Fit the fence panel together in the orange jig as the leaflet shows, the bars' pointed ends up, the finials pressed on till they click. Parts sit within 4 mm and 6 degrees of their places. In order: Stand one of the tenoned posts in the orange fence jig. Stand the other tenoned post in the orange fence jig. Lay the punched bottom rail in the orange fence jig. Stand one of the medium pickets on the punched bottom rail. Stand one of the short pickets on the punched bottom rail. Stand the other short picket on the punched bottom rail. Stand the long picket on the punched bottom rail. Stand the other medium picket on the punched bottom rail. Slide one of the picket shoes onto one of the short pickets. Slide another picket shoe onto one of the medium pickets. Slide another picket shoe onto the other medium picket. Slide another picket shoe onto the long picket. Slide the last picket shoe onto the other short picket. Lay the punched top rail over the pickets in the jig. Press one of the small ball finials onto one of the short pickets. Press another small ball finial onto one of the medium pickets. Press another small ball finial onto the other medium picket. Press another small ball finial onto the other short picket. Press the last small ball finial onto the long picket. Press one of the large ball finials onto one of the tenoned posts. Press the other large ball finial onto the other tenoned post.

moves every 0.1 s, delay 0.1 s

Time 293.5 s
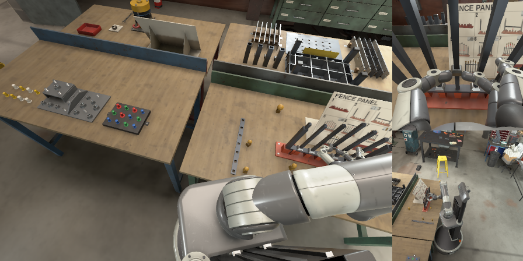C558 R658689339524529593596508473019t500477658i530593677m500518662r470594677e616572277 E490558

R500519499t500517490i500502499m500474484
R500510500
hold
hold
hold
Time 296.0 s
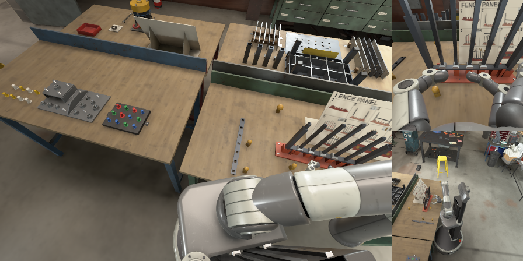C558 R637689319525530592596507472037t500468658i530627655m500529660r470625656e616571272 E490558

R467508474e508516492
R475507480e507516496
R482505486e506513498
R489504492
hold
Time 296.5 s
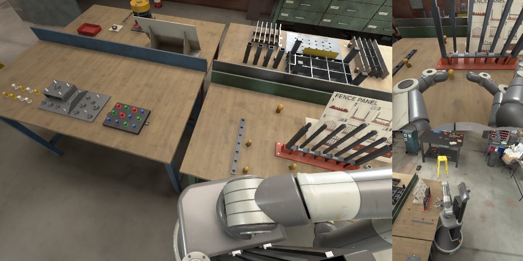C558 R623693308525529592596507472037t500468658i530625657m500529660r470625656e619578269 E490558

hold
hold
B499500501
B496500506
B493500514
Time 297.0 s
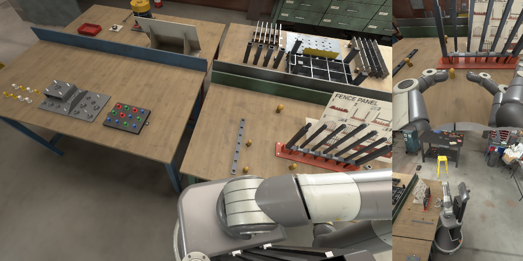C558 R622693307524529593596508473037t500468658i530625657m500529660r470625656e620579268 E490558

B489500521
B484500528
B480499535
B477499542
R499500501 B474499547
